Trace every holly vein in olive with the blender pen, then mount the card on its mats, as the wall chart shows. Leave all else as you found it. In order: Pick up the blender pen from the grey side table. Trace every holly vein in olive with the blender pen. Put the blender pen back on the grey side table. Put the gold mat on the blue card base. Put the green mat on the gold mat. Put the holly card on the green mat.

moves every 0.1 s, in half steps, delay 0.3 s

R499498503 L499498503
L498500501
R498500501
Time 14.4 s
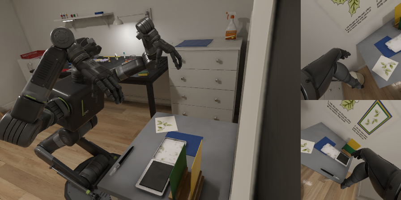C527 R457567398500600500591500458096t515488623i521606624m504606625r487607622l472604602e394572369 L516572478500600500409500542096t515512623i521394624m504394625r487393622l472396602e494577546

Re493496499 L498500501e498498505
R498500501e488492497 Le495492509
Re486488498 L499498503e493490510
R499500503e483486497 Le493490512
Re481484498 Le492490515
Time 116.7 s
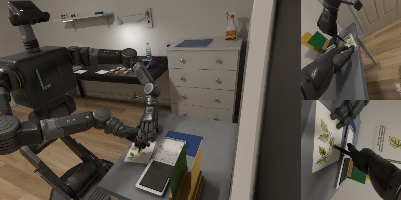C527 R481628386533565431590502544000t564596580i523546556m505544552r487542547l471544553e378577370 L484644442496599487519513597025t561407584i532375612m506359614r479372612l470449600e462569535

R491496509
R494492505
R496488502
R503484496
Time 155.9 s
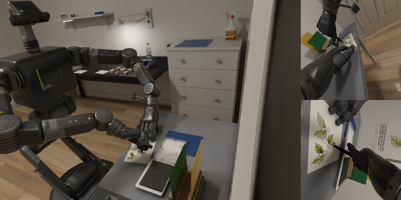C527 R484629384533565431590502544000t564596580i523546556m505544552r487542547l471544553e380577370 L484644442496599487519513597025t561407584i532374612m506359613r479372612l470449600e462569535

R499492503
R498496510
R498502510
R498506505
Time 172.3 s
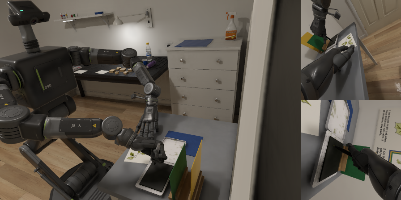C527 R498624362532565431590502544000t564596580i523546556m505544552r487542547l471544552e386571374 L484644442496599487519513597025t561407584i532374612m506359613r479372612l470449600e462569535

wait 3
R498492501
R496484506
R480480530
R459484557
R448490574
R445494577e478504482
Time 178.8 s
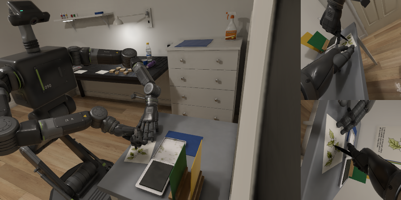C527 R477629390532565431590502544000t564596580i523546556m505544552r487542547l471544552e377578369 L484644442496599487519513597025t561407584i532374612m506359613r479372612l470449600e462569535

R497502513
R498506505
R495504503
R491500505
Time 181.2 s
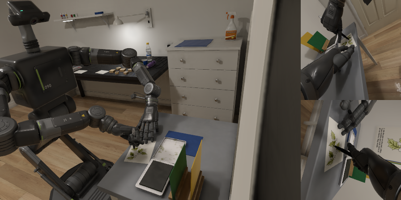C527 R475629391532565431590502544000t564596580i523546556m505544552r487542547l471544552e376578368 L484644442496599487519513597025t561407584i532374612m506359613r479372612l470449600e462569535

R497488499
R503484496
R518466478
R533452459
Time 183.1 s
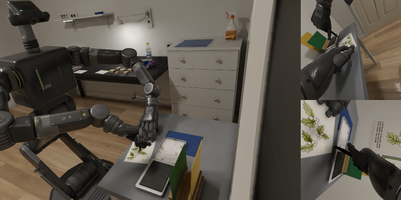C527 R485621377532565431590502544000t564596580i523546556m505544552r487542547l471544552e378572367 L484644442496599487519513597025t561407584i532374612m506359613r479372612l470449600e462569535

R535516458
R513512482
R501506497
hold
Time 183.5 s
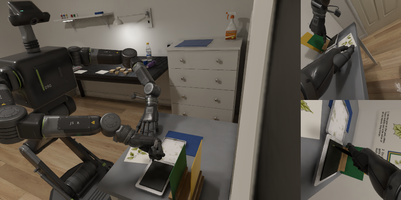C527 R497623363532565431590502543000t564596580i523546556m505544552r487542547l471544552e385570373 L484644442496599487519513597025t561407584i532374612m506359613r479372612l470449600e463569535

hold
hold
hold
R498500501
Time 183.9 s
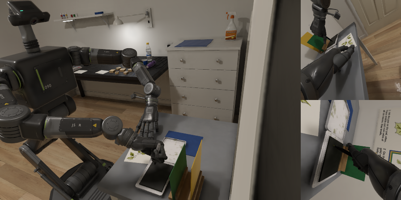C527 R498625362532565431590502544000t564596580i523546556m505544552r487542547l471544552e387571374 L484644442496599487519513597025t561407584i532374612m506359613r479372612l470449600e462569535

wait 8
R498492501
R496482504
R480478530
R461482560
R448492580
R448496582
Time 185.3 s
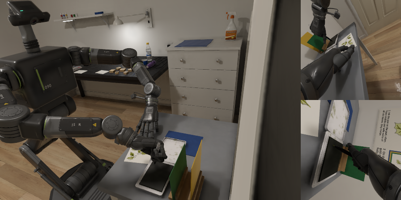C527 R498624362532565431590502544000t564596580i523546556m505544552r487542547l471544552e386570374 L484644442496599487519513597025t561407584i532374612m506359613r479372612l470449600e462569535

R448498584e487508491
R448504582e491508496
R450520579
R456536569
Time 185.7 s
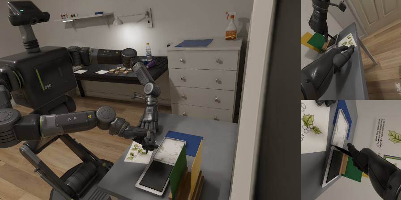C527 R489621376533564431590501544000t564596580i523546556m505544552r487542547l471544552e381572370 L484644442496599487519513597025t561407584i532374612m506359613r479372612l470449600e462569535

R472536543
R489522514
hold
R500502500
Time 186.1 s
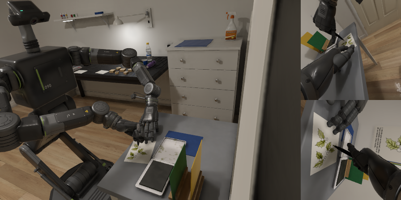C527 R479625392533565431590502544000t564596580i523546556m505544552r487542547l471544552e379576370 L484644442496599487519513597025t561407584i532374612m506359613r479372612l470449600e462569535

hold
hold
hold
hold
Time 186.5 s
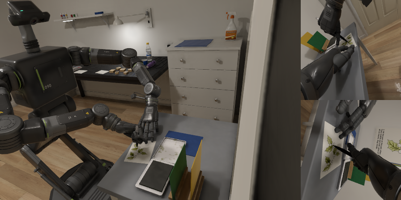C527 R478628394532564431590502544000t564596580i523546556m505544552r487542547l471544552e380578371 L484644442496599487519513597025t561407584i532374612m506359613r479372612l470449600e462569535

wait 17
R497504499
R497506499
R495506503
R491502509
R490500512
R491500513
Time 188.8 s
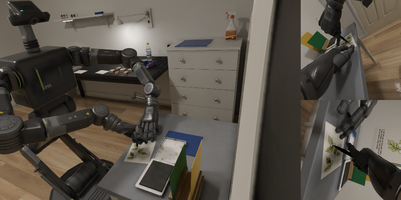C527 R478629394532565431590502544000t564596580i523546556m505544552r487542547l471544552e379578371 L484644442496599487519513597025t561407584i532374612m506359613r479372612l470449600e462569535

R493500513
R491500513
R491500513
R493500513
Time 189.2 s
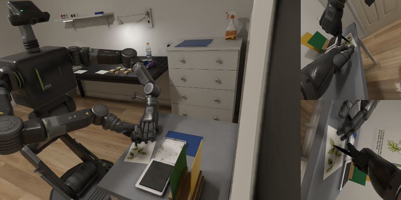C527 R477629396532565431590502544000t564596580i523546556m505544552r487542547l471544552e379579371 L484644442496599487519513597025t561407584i532374612m506359613r479372612l470449600e462569535

R496496509
R499492503
R509492482
R520494463e499486494
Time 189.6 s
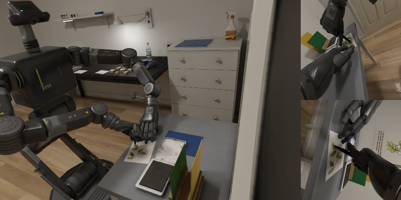C527 R476629399532565431590502544000t564596580i523546556m505544552r487542547l471544552e380579371 L484644442496599487519513597025t561407584i532374612m506359613r479372612l470449600e462569535

R515500468
R506504486
R500506504
R500500513
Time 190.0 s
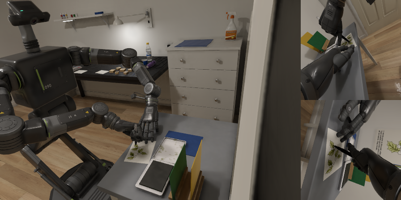C527 R477628396532565431590502544000t564596580i523546556m505544552r487542547l471544552e380578371 L484644442496599487519513597025t561407584i532374612m506359613r479372612l470449600e462569535

R497496513
R497492508
R499488503
R503484496
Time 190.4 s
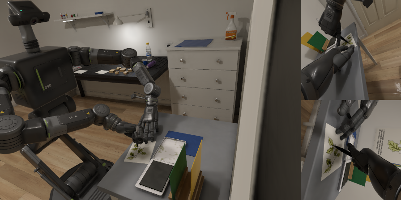C527 R478629395532565431590502544000t564596580i523546556m505544552r487542547l471544552e380578371 L484644442496599487519513597025t561407584i532374612m506359613r479372612l470449600e462569535

R515468472
R530452444
R543460420
R549482410e505476497
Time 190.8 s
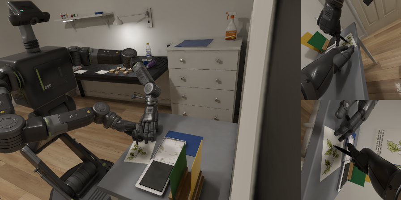C527 R478628396532565431590502544000t564596580i523546556m505544552r487542547l471544552e381577371 L484644442496599487519513597025t561407584i532374612m506359613r479372612l470449600e462569535

R550496408e511482504
R550498408e516486510
R549508410e522494518
R544516419
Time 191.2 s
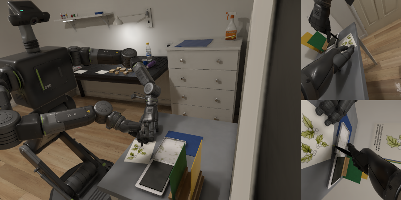C527 R485621384532565431590502544000t564596580i523546556m505544552r487542547l471544552e381572370 L484644442496599487519513597025t561407584i532374612m506359613r479372612l470449600e462569535

R528518450
R510514479
hold
hold
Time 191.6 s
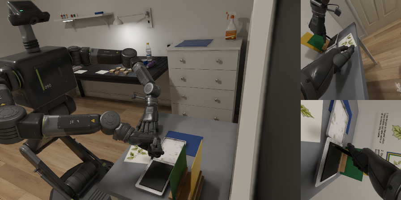C527 R497623364532565431590502544000t564596580i523546556m505544552r487542547l471544552e385570373 L484644442496599487519513597025t561407584i532374612m506359613r479372612l470449600e462569535

hold
hold
hold
hold
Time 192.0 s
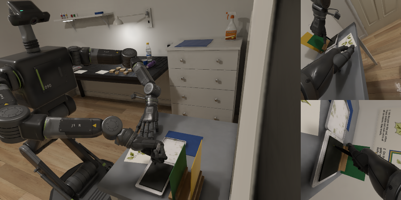C527 R498624361532565431590502544000t564596580i523546556m505544552r487542547l471544552e386571374 L484644442496599487519513597025t561407584i532374612m506359613r479372612l470449600e462569535

R498492501
R495484507
R479480533
R460482563
R448490582
R445494586e478506484
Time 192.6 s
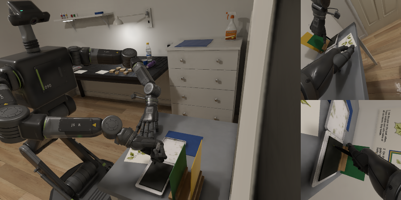C527 R498623362532565431590502544000t564596580i523546556m505544552r487542547l471544552e386571374 L484644442496599487519513597025t561407584i532374612m506359613r479372612l470449600e462569535

R445498586e487506491
R447502585e491510496
R450520579e497522504
R456538569e500530509
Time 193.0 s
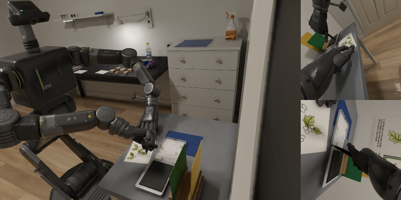C527 R489621377533565431590501544000t564596580i523546556m505544552r487542547l471544552e381572370 L484644442496599487519513597025t561407584i532374612m506359613r479372612l470449600e462569535

R472536543
R488522517
hold
hold
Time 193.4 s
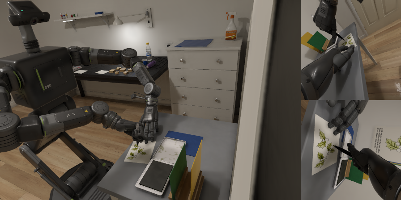C527 R479625392533565431590502544000t564596580i523546556m505544552r487542547l471544552e379575370 L484644442496599487519513597025t561407584i532374612m506359613r479372612l470449600e462569535

hold
hold
hold
hold
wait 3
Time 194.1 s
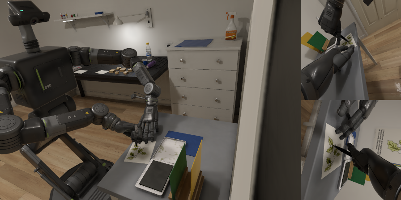C527 R477628395532565431590502544000t564596580i523546556m505544552r487542547l471544552e379577371 L484644442496599487519513597025t561407584i532374612m506359613r479372612l470449600e462569535

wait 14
R500504500
R498508501
R492506502
R486500503
R486496503
R492492502
R504492500
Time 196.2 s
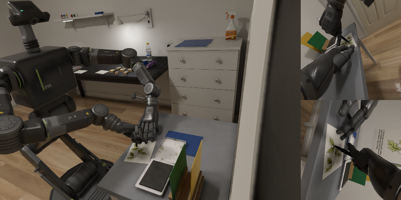C527 R477629395532565431590502544000t564596580i523546556m505544552r487542547l471544552e379578371 L484644442496599487519513597025t561407584i532374612m506359613r479372612l470449600e462569535

R513494495
R512502496
R504506500
R500506509
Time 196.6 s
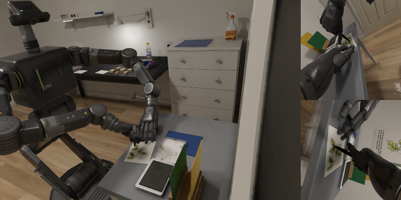C527 R476628395532565431590502544000t564596580i523546556m505544552r487542547l471544552e379578370 L484644442496599487519513597025t561407584i532374612m506359613r479372612l470449600e462569535

R498500514
R498496514
R499492507
R496492497
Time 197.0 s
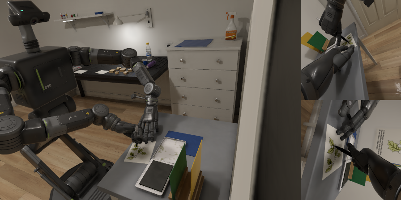C527 R478629395532565431590502544000t564596580i523546556m505544552r487542547l471544552e380578371 L484644442496599487519513597025t561407584i532374612m506359613r479372612l470449600e462569535

R494496492
R494502492
R496506496
R491504500
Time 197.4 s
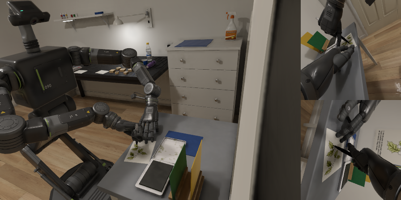C527 R478628397532565431590502544000t564596580i523546556m505544552r487542547l471544552e380578372 L484644442496599487519513597025t561407584i532374612m506359613r479372612l470449600e462569535

R487500502
R488496504
R494492501
R503492501
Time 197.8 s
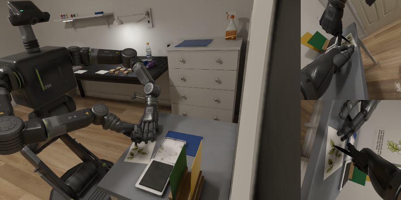C527 R477629396532565431590502544000t564596580i523546556m505544552r487542547l471544552e379579371 L484644442496599487519513597025t561407584i532374612m506359613r479372612l470449600e462569535

R509494500
R507502501
R503506501
R499506507
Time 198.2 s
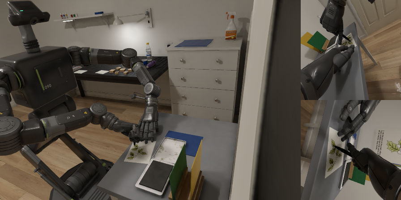C527 R475628396532565431590502544000t564596580i523546556m505544552r487542547l471544552e379579370 L484644442496599487519513597025t561407584i532374612m506359613r479372612l470449600e462569535

R499500512e510496506
R499496512
R501492506
R498494496
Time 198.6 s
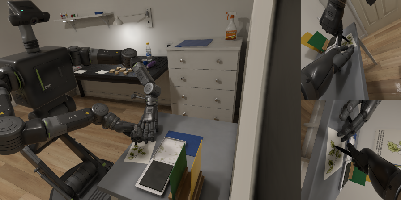C527 R477629397532565431590502544000t564596580i523546556m505544552r487542547l471544552e380579371 L484644442496599487519513597025t561407584i532374612m506359613r479372612l470449600e462569535

R495496489
R495502489
R496506496
R494504501
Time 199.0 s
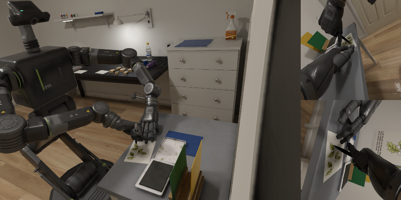C527 R477628398532565431590502544000t564596580i523546556m505544552r487542547l471544552e381578372 L484644442496599487519513597025t561407584i532374612m506359613r479372612l470449600e462569535

R492500506
R492496506
R493492504
R496488502
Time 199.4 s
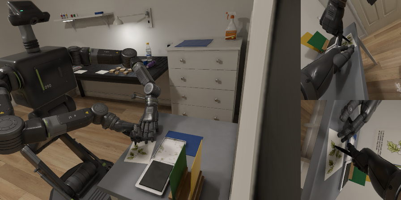C527 R476629397533565431590502544000t564596580i523546556m505544552r487542547l471544552e380578371 L484644442496599487519513597025t561407584i532374612m506359613r479372612l470449600e462569535

R502484495
R519468470
R535452440
R551460418
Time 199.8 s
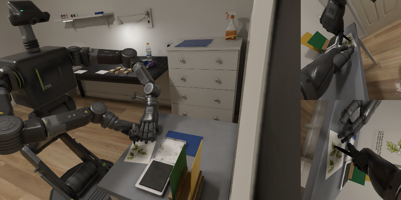C527 R475628398532565431590502544000t564596580i523546556m505544552r487542547l471544552e379578371 L484644442496599487519513597025t561407584i532374612m506359613r479372612l470449600e462569535

R557482409e508474498
R560496402e514480506
R560500400e520486512
R558508406e526494520
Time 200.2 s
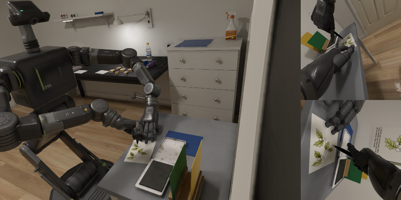C527 R481621388532565431590502544000t564596580i523546556m505544552r487542547l471544552e379573369 L484644442496599487519513597025t561407584i532374612m506359613r479372612l470449600e462569535

R552516413
R534512447
R512504478
hold
